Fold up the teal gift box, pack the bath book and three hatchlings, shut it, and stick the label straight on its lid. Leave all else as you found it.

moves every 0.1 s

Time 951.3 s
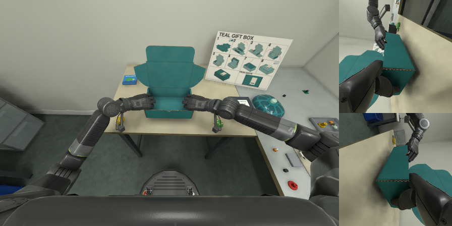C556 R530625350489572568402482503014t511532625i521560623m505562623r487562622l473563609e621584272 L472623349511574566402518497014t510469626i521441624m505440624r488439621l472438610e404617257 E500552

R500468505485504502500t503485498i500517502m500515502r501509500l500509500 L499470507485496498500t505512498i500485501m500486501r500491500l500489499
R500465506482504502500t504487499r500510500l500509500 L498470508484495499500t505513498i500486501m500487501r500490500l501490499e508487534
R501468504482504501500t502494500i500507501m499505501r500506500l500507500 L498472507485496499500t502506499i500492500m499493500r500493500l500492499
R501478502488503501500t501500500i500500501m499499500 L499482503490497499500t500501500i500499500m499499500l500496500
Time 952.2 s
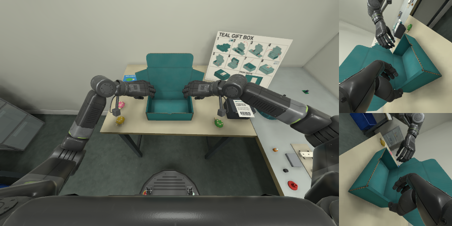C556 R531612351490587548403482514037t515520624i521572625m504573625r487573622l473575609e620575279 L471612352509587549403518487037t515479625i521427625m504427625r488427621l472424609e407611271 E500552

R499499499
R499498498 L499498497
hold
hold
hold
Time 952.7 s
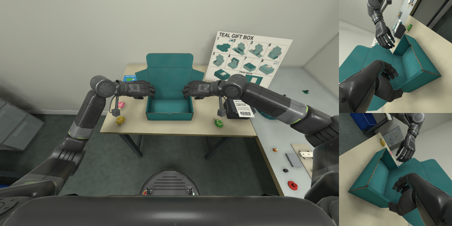C556 R530611351490587548403482514037t515520624i521572625m504573625r487573622l473575609e620575279 L471611351509587549403518487037t515479625i521427625m504427625r488427621l472424609e407610271 E500552

R507498492498498499500 L487498499497493499500
R514498485495496498500 L474497499495486497500
R517497481494496497500 L467496499494482496500
R516497480494496497500 L467497499494482497500
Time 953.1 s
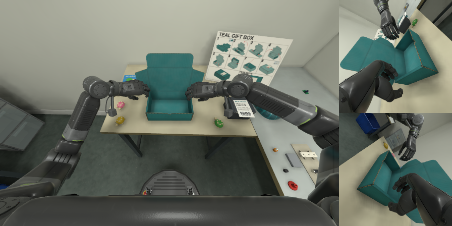C556 R535611346491590543402485511037t515520624i521572625m504573625r487573622l473575609e623572276 L463611351505589545407520470037t515479625i521427625m504427625r488427621l472424609e403610268 E500552

R516497481494496498500 L468497499494482497500
R517498482493495498500 L467497500494482497500
R518498482493495498500e509490489 L467496500494482496500e493500491
R517498482493496498500e509489489 L467496501494482496500e495500493
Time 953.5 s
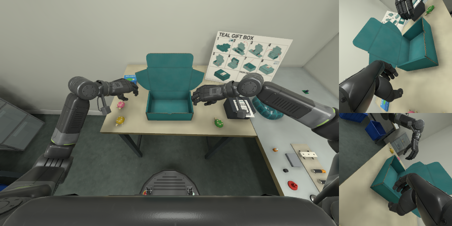C556 R542610338491594534401489505037t515520624i521572625m504573625r487573622l473575609e627569271 L449610351499593537419521446037t515479625i521427625m504427625r488427621l472424609e399610263 E500552

R517498482494496498500 L469497503494483497500
R516498482494495497500 L472497506494483497500
R517498482494495497500 L475496512494482497500
R517498483493496498500 L480496519494482497500
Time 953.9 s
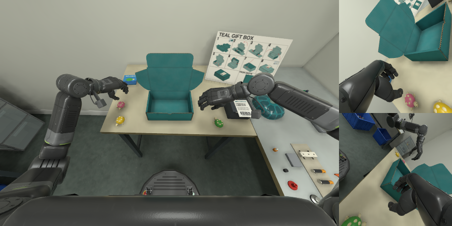C556 R549610331492596526400492500037t515520624i521572625m504573625r487573622l473575609e630566266 L437609353496596528436519425037t515479625i521427625m504427625r488427621l472424609e398609264 E500552

R517498482493496498500 L485496528494482497500
R517498482493496497500 L489497535494482497500
R517498482494495497500 L493497539494482497500
R517498483494495498500 L495497542495483497500
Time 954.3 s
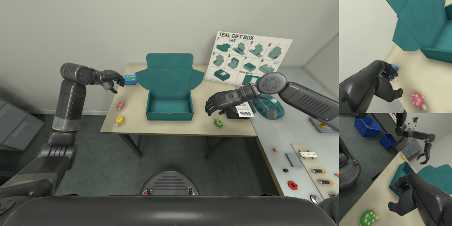C556 R556609323494598516400495494037t515520624i521572625m504573625r487573622l473575609e633563261 L432608366495598517458514410037t515479625i521427625m504427625r488427621l472424609e404605275 E500552

R517498482493496498500 L495496544495483496500
R517498482493496498500 L495496544495482496500
R516498482494496497500 L495496544494482497500
R516498482494496497500 L494496544495482497500
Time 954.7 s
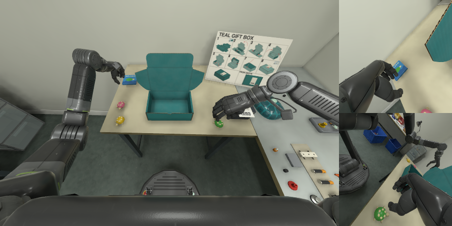C556 R563609316497600507401497488037t515520624i521572625m504573625r487573622l473575609e635561257 L430607384497600507483507402037t515479625i521427625m504427625r488427621l472424609e413597290 E500552

R516497481493495497500 L494496545495482497500
R515497482494496498500 L495496541495483497500
R510498489496497499500 L497497525497489499500
L499498509
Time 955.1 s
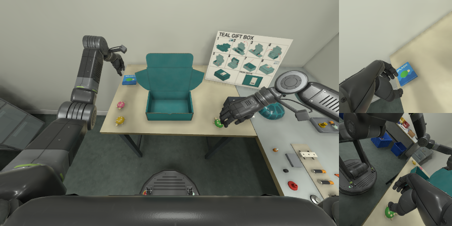C556 R570608309499600500401499483037t515520624i521572625m504573625r487573622l473575609e636560253 L428606400501600499505499400037t515479625i521427625m504427625r488427621l472424609e422583302 E500552

R499499498
hold
hold
hold
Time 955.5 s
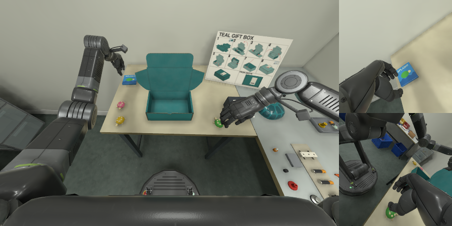C556 R570608309499600499402499483037t515520624i521572625m504573625r487573622l473575609e636560253 L428606400500600500505500400037t515479625i521427625m504427625r488427621l472424609e422583302 E500552

B501500500
L499499499 B509500500
B522500500
B535500500
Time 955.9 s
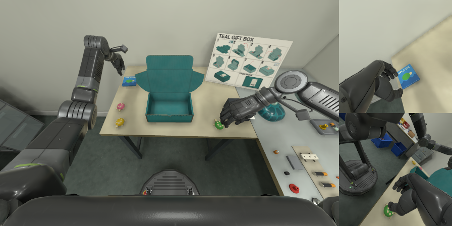C556 R570608310499600500402499483037t515520624i521572625m504573625r487573622l473575609e636560254 L428605401500600501505501400037t515479625i521427625m504427625r488427621l472424609e422583303 E500552

B539500500
B534500500
B521500500
hold
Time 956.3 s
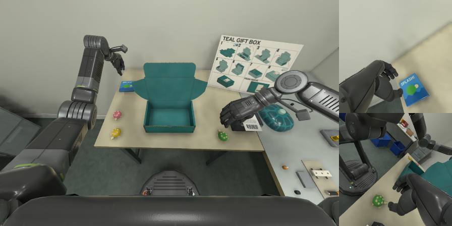C556 R569609307499600498402499482037t515520624i521572625m504573625r487573622l473575609e636559250 L428607399500600499505499400037t515479625i521427625m504427625r488427621l472424609e422583299 E500552

hold
hold
hold
hold
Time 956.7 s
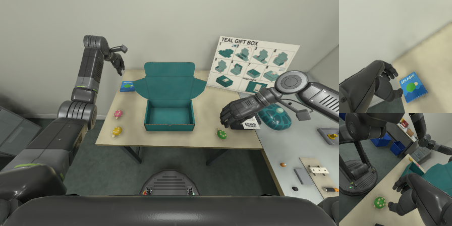C556 R570608309499600499402499483037t515520624i521572625m504573625r487573622l473575609e636560254 L428606400500600500505500400037t515479625i521427625m504427625r488427621l472424609e422583303 E500552

hold
hold
hold
hold
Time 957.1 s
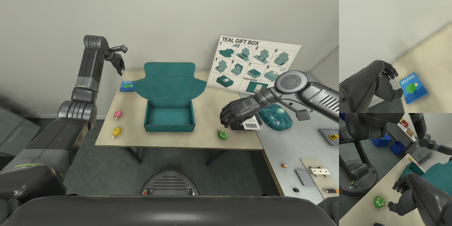C556 R570608309499600499402499483037t515520624i521572625m504573625r487573622l473575609e636560253 L428606400500600500505500400037t515479625i521427625m504427625r488427621l472424609e422583302 E500552

hold
hold
Lt500507501i500491500m500496500r500499500
Lt498525500i500472497m500481499r500489500l499496500
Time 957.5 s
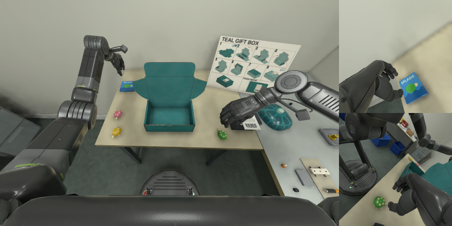C556 R570608309499600499402499483037t515520624i521572625m504573625r487573622l473575609e636560253 L428606400500600500505500400046t515483625i521421625m504424625r487426621l472424609e422583302 E500552

Lt499542493i500460492m500461494r500475499l498484497
Lt500542486i500458484m500457488r500457490l498469490
Lt499531484i500474487m500466486r500460486l497461479
Lt500516487i500485490m500482490r500474488l499474483
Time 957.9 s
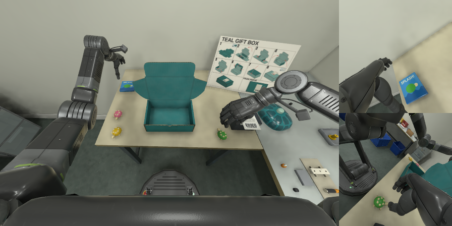C556 R570608309499600499402499483037t515520624i521572625m504573625r487573622l473575609e636560253 L428606400500600500505500400096t514532611i521374610m504376613r487379611l469385594e422583302 E500552

Lt501507493m500491494r500488493l501488490
Lr500493495l500493493
L499501499t501498502i500503503m500503503r500502502l502501501
L499513498t500491507i500510508m500509507r500504504l502505505
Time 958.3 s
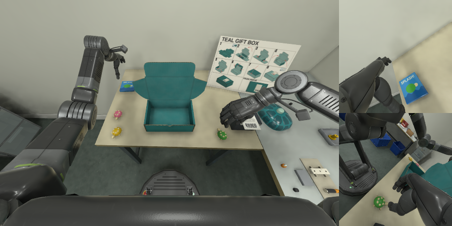C556 R570608309499600499402499483037t515520624i521572625m504573625r487573622l473575609e636560253 L428607400500600500505500400096t515534608i521373609m504373611r487373608l471380589e422583302 E500552

L499526498t500492507i500502501m500501500r500505505l501502503
L499534498t500490506i500505502m500503500r500505504l500501501
L499532498t500500501i500505504m500504504r500504503l500501501
L499520498t500501500i500503503m500503504r500504502
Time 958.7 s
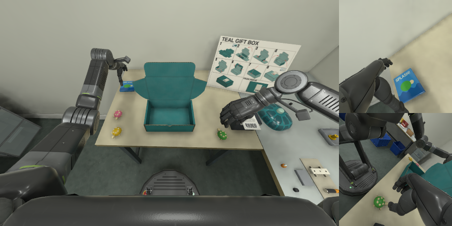C556 R570608309499600499402499483037t515520624i521572625m504573625r487573622l473575609e636560253 L428620399500600500505500400096t515526615i521380615m504378615r487379613l472383592e423589300 E500552

L500507498t500501500i500502503m500503504
Lt500498501i500501501m500502502r500501501
Lt500493503i500506503m500504502
L499499499t500500499i500501500m500501500
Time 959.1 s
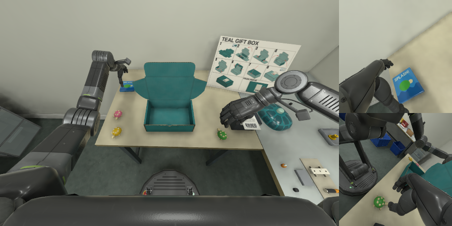C556 R570608309499600499402499483037t515520624i521572625m504573625r487573622l473575609e636560253 L428620399500600500505500400096t515523617i521384617m504381618r488380614l472384593e423590299 E500552

Lt500501500
Lt500502499i500498499
L498499499
L498498499
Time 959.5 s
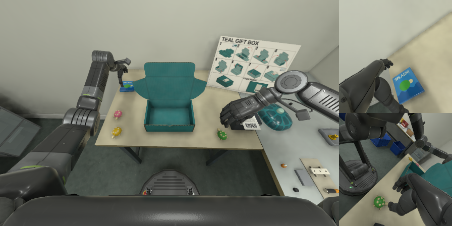C556 R570608309499600499402499483037t515520624i521572625m504573625r487573622l473575609e636560253 L427621399500600500505500400096t515525616i521382616m504381617r488380614l472384593e423590299 E500552

hold
hold
hold
L499486499
L499474499
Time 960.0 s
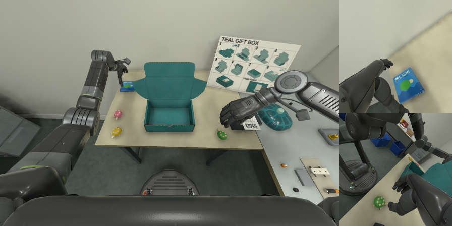C556 R570608309499600499402499483037t515520624i521572625m504573625r487573622l473575609e636560253 L427619399500600500505500400096t515525616i521382616m504381617r488380614l472384593e423589299 E500552

L499466499
L500469499
L500479499
hold
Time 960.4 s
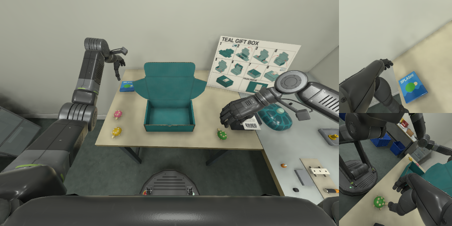C556 R570608309499600499402499483037t515520624i521572625m504573625r487573622l473575609e636560253 L427607399500600500505500400096t515525616i521382616m504381617r488380614l472384593e422585302 E500552

L499499499
hold
hold
L500512500
L500526501
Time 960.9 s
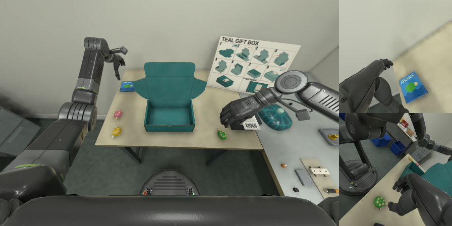C556 R570608309499600499402499483037t515520624i521572625m504573625r487573622l473575609e636560253 L427608400500600500505500400096t515525616i521382616m504381617r488380614l472384593e422585302 E500552

L499536501
L498535501
L499533501
L500531501
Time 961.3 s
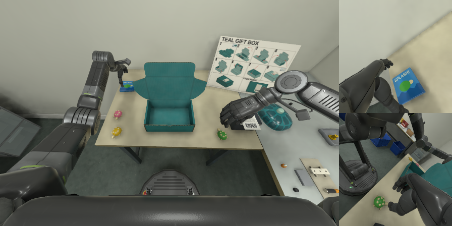C556 R570608309499600499402499483037t515520624i521572625m504573625r487573622l473575609e636560253 L427623400500600500505500400096t515525616i521382616m504381617r488380614l472384593e424589300 E500552

L500527500
L499524499
L499519499
L499514499
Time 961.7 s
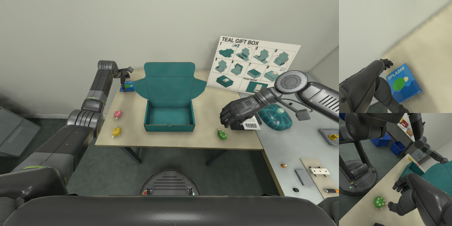C556 R570608309499600499402499483037t515520624i521572625m504573625r487573622l473575609e636560253 L427634401500600500505500400096t515525616i521382616m504381617r488380614l472384593e425592299 E500552

L499508499
hold
hold
hold
Lt500496503i500505504m500506504r500506504l500506505
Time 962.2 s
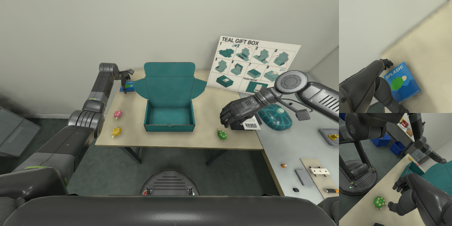C556 R570608309499600499402499483037t515520624i521572625m504573625r487573622l473575609e636560253 L427636401500600500505500400096t515525616i521382616m504381618r488381614l472384593e425592299 E500552

Lt500489507i500510507m500511507r500512507l500511509
Lt500489506i500513507m500512507r500513507l500511508
Li500515506m500512504r500512504l500509506
Lt500492503i500513503m500512502r500511501l500509505
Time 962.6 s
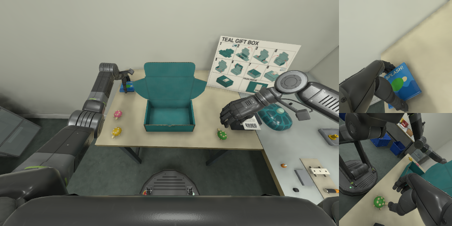C556 R570608309499600499402499483037t515520624i521572625m504573625r487573622l473575609e636560253 L427636401500600500505500400096t515513622i521398625m504396625r488397622l472397603e425592298 E500552

Lt500489502m500511500r500511500l500507504
Lt500501500i501500500m500505500r500505500l500502501
Lt500495502i500502501m500499500r500501500l500502501
Lt499485504i500507502m500501501r500501500
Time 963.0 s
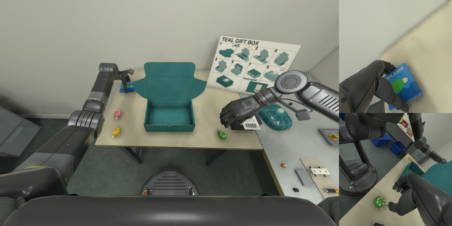C556 R570608309499600499402499483037t515520624i521572625m504573625r487573622l473575609e636560253 L427636401500600500505500400096t515514622i521401626m504400625r487401621l472403606e425592298 E500552

Lt499476505i499511502m500503501r500502500
Lt499476504i499512501m500506500r500504501
Li500512502
Li500512502
Lm501506500
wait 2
